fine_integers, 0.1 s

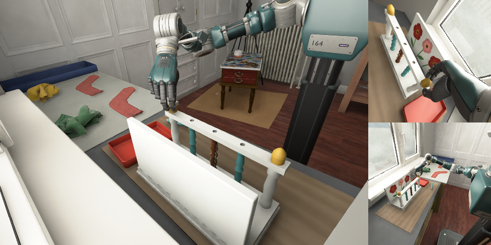R 605 -262 212, 0 0 -100, 84 55 0, 30, tips 16 25 124, 24 69 125, 7 69 125, -10 40 66, -22 39 59. Base. Camera 952 134 484, -59 -59 -55, -68 73 -5
60472,-26150,21231,14934,27616,-28,2953,1561,2474,12414,2420,6924,12506,661,6931,12509,-959,4049,6562,-2165,3921,5929,0,0,0

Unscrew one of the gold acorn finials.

60410,-26045,21240,20896,23492,96,2925,1543,2459,12414,2417,6917,12502,659,6921,12504,-962,4063,6565,-2141,3923,5858,3,6,3
